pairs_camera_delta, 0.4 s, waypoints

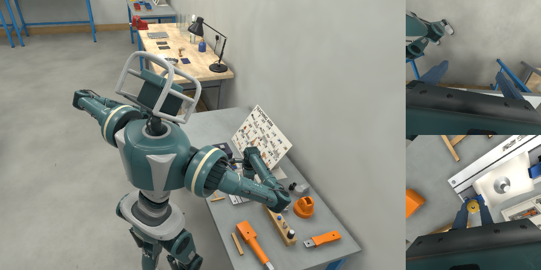R 224 251 1450, -5 79 62, -1 -62 79, 25. L -311 49 1567, -4 78 62, -17 -62 77, 110. Base. Camera 1956, 5 -78 -62

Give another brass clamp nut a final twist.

R: position x=+0 y=+0 z=+0 rotation rx=-0.3 ry=+4.2 rz=+3.4 grip=-25 | L: position x=+0 y=+1 z=+1 | base forward=+0 left=+0 turn_left=+0.0
